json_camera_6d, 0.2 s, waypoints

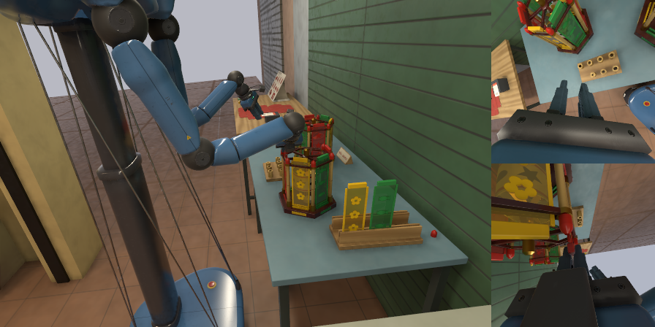R 158 -63 1090, 2 29 96, -99 12 -1, 9. L 68 -242 1360, 50 61 61, -33 79 -51, 24. Base. Camera 1447, -9 -90 -42
{"right": {"position": [0.158, -0.063, 1.090], "rotation": [0.114, 0.949, -0.293, -0.993, 0.115, -0.013], "gripper": 0.009}, "left": {"position": [0.068, -0.242, 1.360], "rotation": [0.797, -0.056, -0.601, -0.331, 0.792, -0.513], "gripper": 0.024}, "base": [0.000, 0.000, 0.000]}

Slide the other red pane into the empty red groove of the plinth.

{"right": {"position": [0.159, -0.056, 1.095], "rotation": [0.107, 0.949, -0.296, -0.994, 0.107, -0.018], "gripper": 0.006}, "left": {"position": [0.068, -0.242, 1.360], "rotation": [0.792, -0.060, -0.607, -0.336, 0.787, -0.517], "gripper": 0.024}, "base": [0.000, 0.000, 0.000]}
